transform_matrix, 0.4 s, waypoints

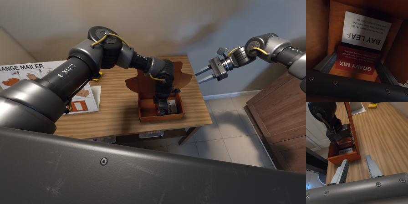R 586 -168 972, -21 78 -59, 97 24 -2, 46. L 459 13 820, 0 0 -100, -97 -25 0, 94. Base. Head 8 60. Camera 116 9 1480, 49 7 -87, 14 -99 0
right matrix: -0.127 0.970 -0.206 0.586 0.577 0.241 0.781 -0.168 0.807 -0.019 -0.590 0.972; gripper: 0.046
left matrix: 0.246 -0.969 -0.001 0.459 -0.969 -0.246 0.002 0.013 -0.002 0.000 -1.000 0.820; gripper: 0.094
base: 0.000 0.000 0.000
head: 0.145 1.052

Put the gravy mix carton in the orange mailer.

left matrix: 0.245 -0.969 0.000 0.459 -0.969 -0.245 0.003 0.014 -0.003 -0.001 -1.000 0.819; gripper: 0.109
head: 0.143 1.051
